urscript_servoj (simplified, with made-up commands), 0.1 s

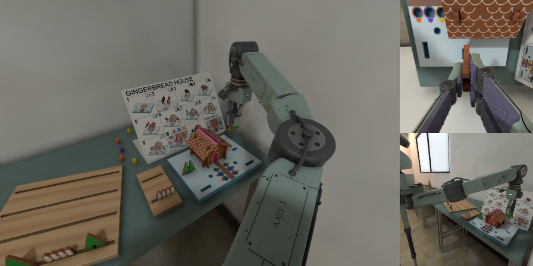R joints 54 106 -83 52 -81 105 -110, 802 -289 169, 0 1 -100, 93 36 0, 7. Torso joints 612. Base. Camera 242 -20 539, 80 -19 -57, -23 -97 0
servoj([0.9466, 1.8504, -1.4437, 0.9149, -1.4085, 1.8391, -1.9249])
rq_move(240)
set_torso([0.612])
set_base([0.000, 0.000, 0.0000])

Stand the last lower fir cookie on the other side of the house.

servoj([0.9735, 1.7830, -1.4774, 0.9498, -1.4454, 1.7712, -1.9434])
rq_move(255)
set_base([0.000, 0.000, -0.0001])
